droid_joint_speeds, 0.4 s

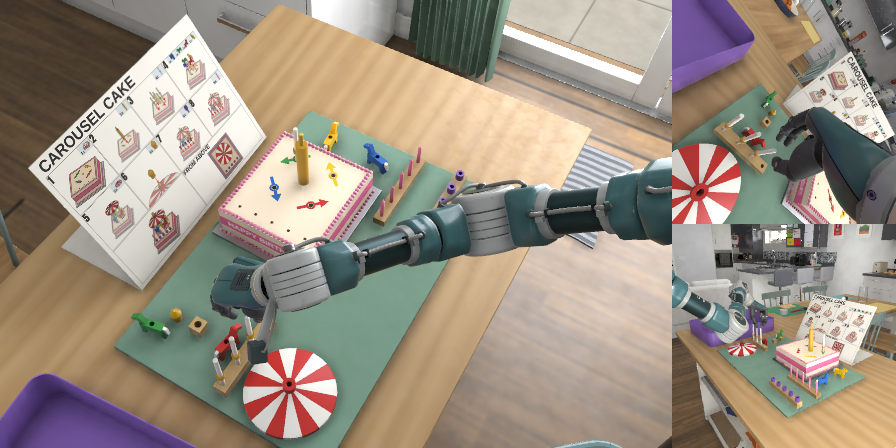R joints 40 29 -28 82 8 -88 44, 646 -297 149, -8 -14 -99, 86 -51 0, 24, tips 15 28 124, 24 66 125, 6 66 126, -10 40 66, -22 39 59. Torso joints 786. Base. Camera 595 235 1143, -10 -56 -82, -99 17 0

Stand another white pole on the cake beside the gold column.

[-0.11, -0.06, -0.03, -0.17, -0.09, 0.25, 0.07, 0.75, 0.000, 0.000, 0.000, 0.000, 0.000, 0.000, 0.000, 0.000, 0.000, 0.000, 0.000, 0.000, 0.000, 0.000, 0.000, 0.000, 0.000, 0.000, 0.000]
